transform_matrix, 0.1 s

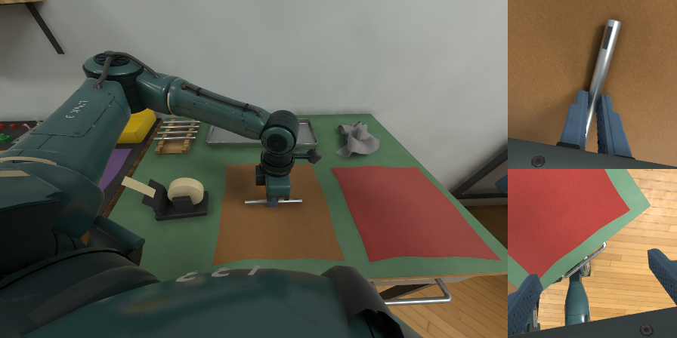R 430 -302 1021, 0 0 -100, 0 -100 0, 110. L 376 107 841, 1 0 -100, -89 -45 -1, 11. Base. Head 25 45. Camera 103 34 1233, 64 30 -71, 42 -91 0
right matrix: 1.000 0.001 0.000 0.430 0.001 -1.000 0.000 -0.302 0.000 0.000 -1.000 1.021; gripper: 0.110
left matrix: 0.449 -0.893 0.010 0.376 -0.893 -0.449 -0.002 0.107 0.007 -0.008 -1.000 0.841; gripper: 0.011
base: 0.000 0.000 0.000
head: 0.436 0.787

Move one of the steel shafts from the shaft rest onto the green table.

right matrix: 1.000 0.000 0.000 0.430 0.000 -1.000 0.000 -0.302 0.000 0.000 -1.000 1.021
left matrix: 0.441 -0.897 0.006 0.376 -0.897 -0.441 0.005 0.107 -0.002 -0.008 -1.000 0.838; gripper: 0.000
head: 0.433 0.787
